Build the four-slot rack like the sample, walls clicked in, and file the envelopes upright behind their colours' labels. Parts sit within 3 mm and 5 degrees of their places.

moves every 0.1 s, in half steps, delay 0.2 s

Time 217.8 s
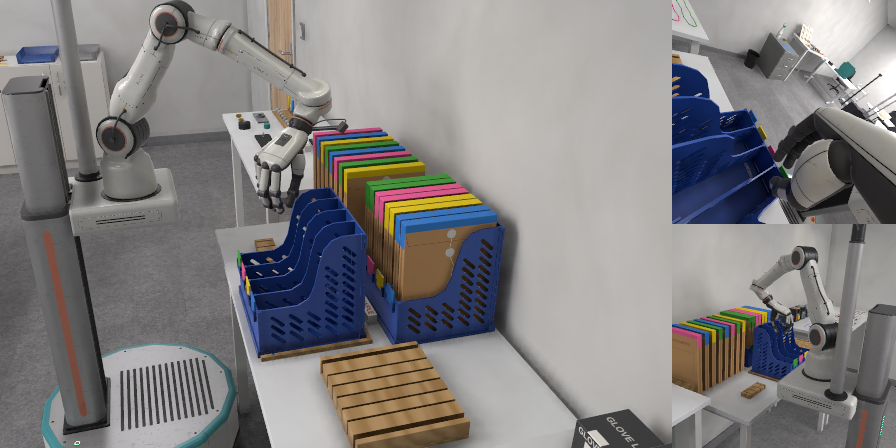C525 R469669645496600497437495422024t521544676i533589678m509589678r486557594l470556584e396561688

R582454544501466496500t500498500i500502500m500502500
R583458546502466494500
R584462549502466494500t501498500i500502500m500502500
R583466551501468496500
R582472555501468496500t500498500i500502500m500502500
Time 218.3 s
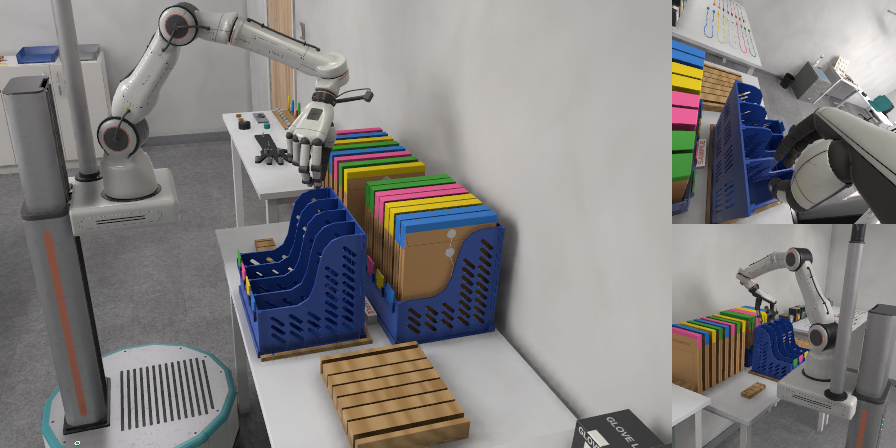C525 R492656657498600498465498406029t521541676i533592678m509592678r486557594l470556584e400564693

R585480558502466494500
R583486557502466494500t500498500i500502500m500502500
R584494560501466496500
R584500560501466496500
R577506555501466496500
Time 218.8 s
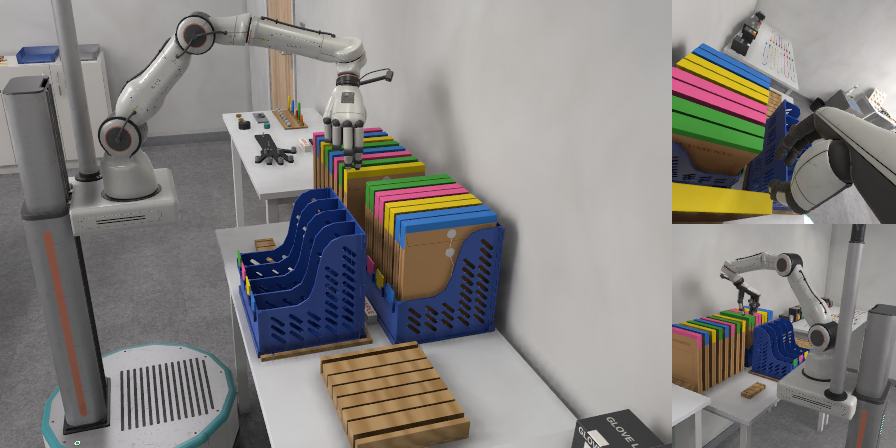C525 R516649672500600499496499400034t521539676i533594678m509594678r486557594l470556584e409571699

R566510546501468496500
R547512533501476496500
R527510519501486496500
R511506506
R502502501
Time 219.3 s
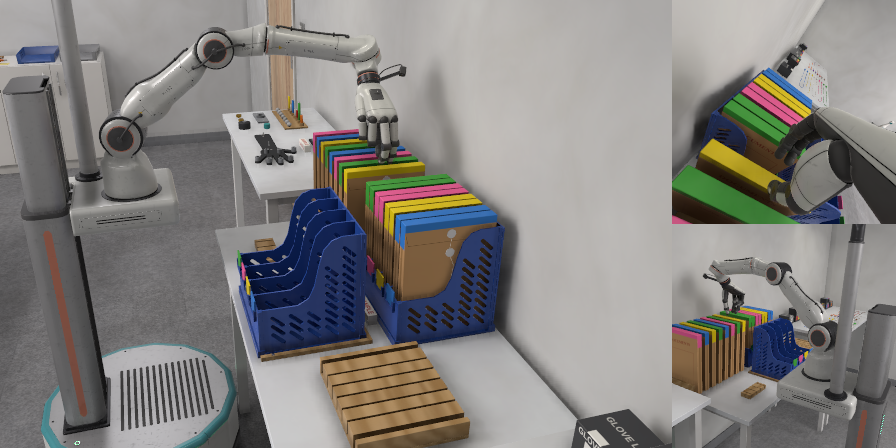C525 R535651686500600499525499403036t521538676i533595678m509595678r486557594l470556584e419581703

hold
hold
hold
hold
R497498497
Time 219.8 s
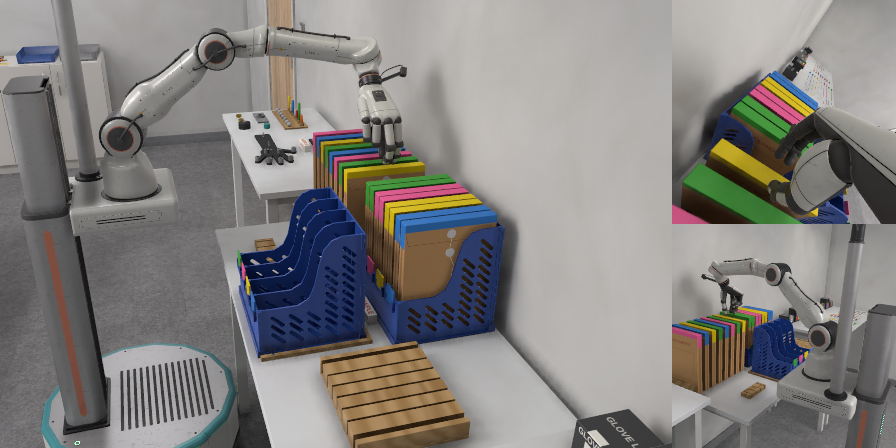C525 R537651687502600500527499404036t521538676i533595678m509595678r486557594l470556584e419581704

hold
R499498497
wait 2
R497500501
R498506506
R497514507
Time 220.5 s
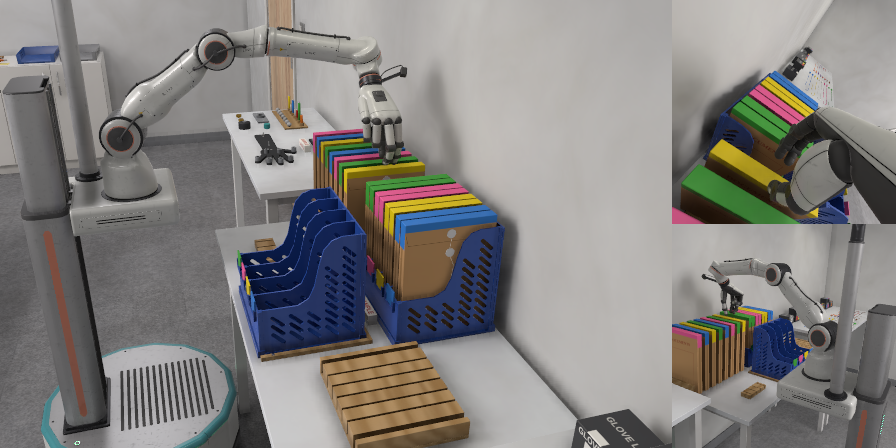C525 R537651687502600500527499404036t521538676i533595678m509595678r486557594l470556584e419581703

R498520506499500502500
R499522502
R498522499
R496522499
R497522501
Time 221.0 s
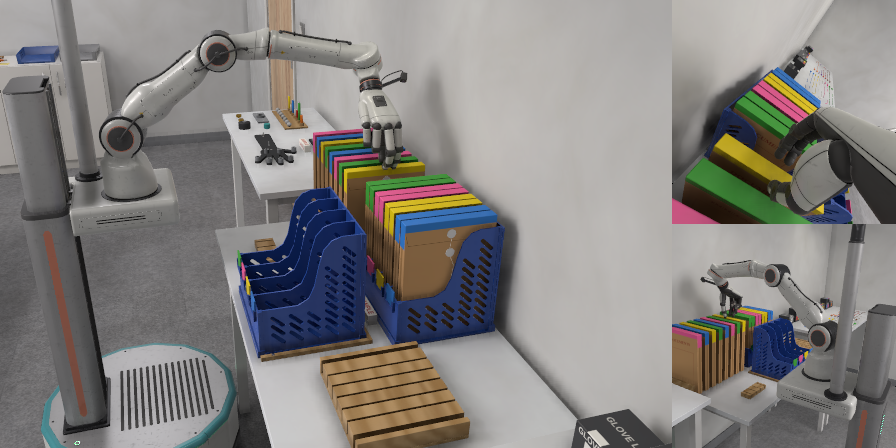C525 R537656688501600499527499404036t521538676i533595678m509595678r486557594l470556584e420583704

R497520501
R497512501
hold
hold
Rt500504500i500496500m500494500
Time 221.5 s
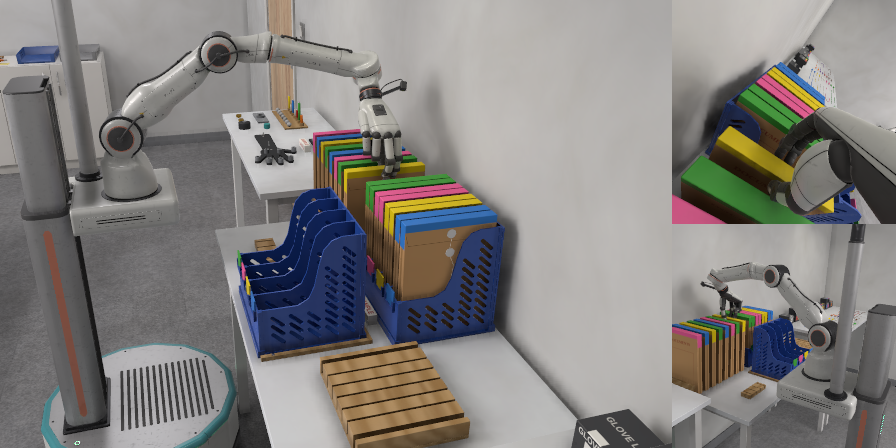C525 R537662688501600499527499404035t521538676i533595678m509595678r486557594l470556584e421583704

hold
Rt500504500i500496500m500494500
Rt500498500i500496500m500499499
Ri500496500
Ri500495500
Rt500505499i500499499m499498499
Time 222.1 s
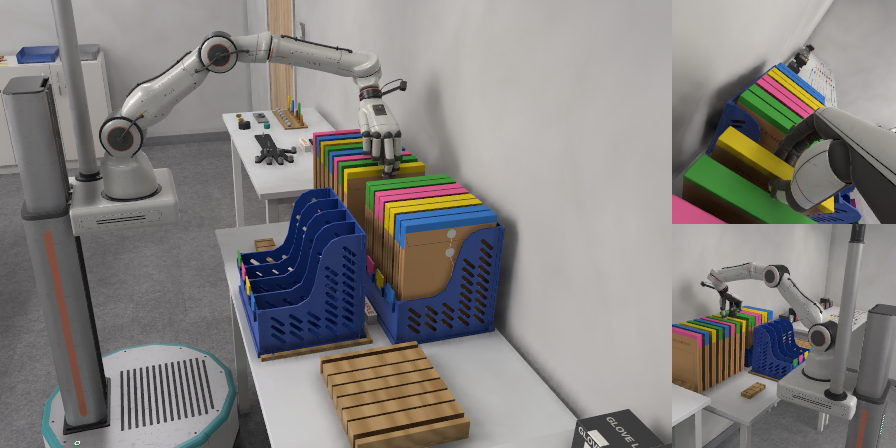C525 R537662688501600499527499404028t521540677i533590678m509590678r486557594l470556584e421583704

Rt501514497i499497498m499494498r500500497l500500497
Rt502522494i499493497m499491497r500500496l501501496
Rt502521494i499490497m500490496r500500496
Rr500500496l501501496
Ri498490497r500500496
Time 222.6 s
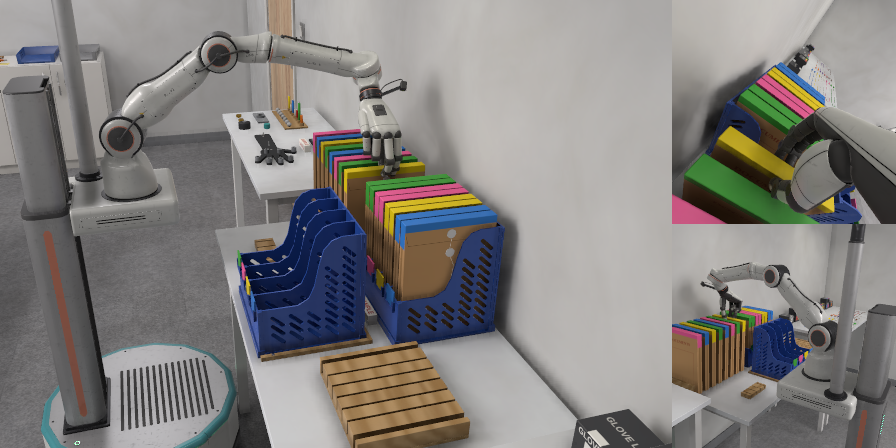C525 R537662688501600499527499404025t521542676i533589677m509589677r486557591l470556582e421583704

Rr500500496l500501497
Rr499501496l500501497
hold
R496492499r500501496l500501497
R496480499
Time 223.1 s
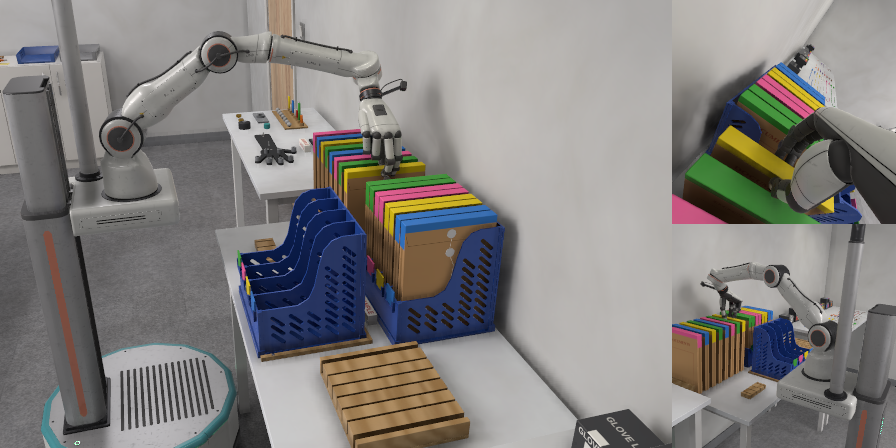C525 R537662688501600499527499404024t522543676i533589677m509589677r486557585l470558576e421583704

R498460499r500501497l500501498
R496438499
R491418496r499502498l500501499
R483408494
R471406491
